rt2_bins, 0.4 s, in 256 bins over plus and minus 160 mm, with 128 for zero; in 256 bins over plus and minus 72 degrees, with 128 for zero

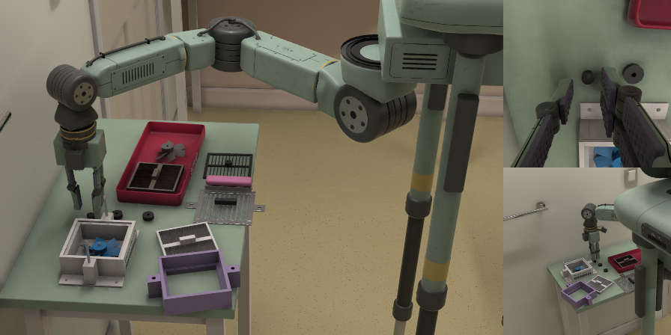R 762 27 779, 0 0 -100, -100 -1 0, 28. Base. Camera 328 1284 1690, 8 -84 -54, -100 -9 0

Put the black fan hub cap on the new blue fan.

0 128 126 121 128 128 128 196 128 128 128
